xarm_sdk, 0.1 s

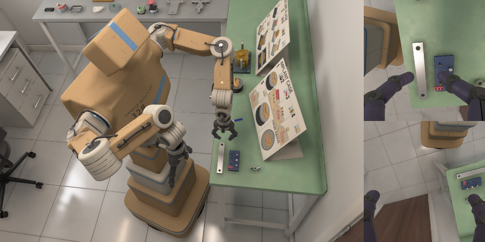R 358 -199 377, 0 0 -100, 0 100 0, 126, tips 0 -74 146, 0 74 147. L 393 115 123, 0 0 -100, 96 28 0, 33, tips 0 27 146, 0 -23 146. Base. Camera 689 -574 1384, -34 45 -82, 88 45 -12
right.set_servo_cartesian([358.2, -199.2, 377.3, 180.0, 0.0, 180.0])
right.set_gripper_position(850)
right.move_thumb(0.0, -74.4, 146.1)
right.move_index(0.0, 73.7, 146.7)
left.set_servo_cartesian([393.3, 115.0, 122.7, 179.8, -0.1, 106.1])
left.set_gripper_position(223)
left.move_thumb(0.0, 27.1, 145.9)
left.move_index(0.0, -22.7, 145.9)
base.move(0.0, 0.0, 0.0)

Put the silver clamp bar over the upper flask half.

right.set_servo_cartesian([358.1, -200.1, 376.8, 179.9, -0.1, 180.0])
right.move_index(0.0, 73.6, 146.8)
left.set_servo_cartesian([395.7, 74.7, 97.8, 179.9, -0.2, 107.8])
left.set_gripper_position(229)
left.move_thumb(0.0, 26.7, 145.8)
left.move_index(0.0, -26.0, 146.6)
base.move(0.0, -0.2, 0.0)
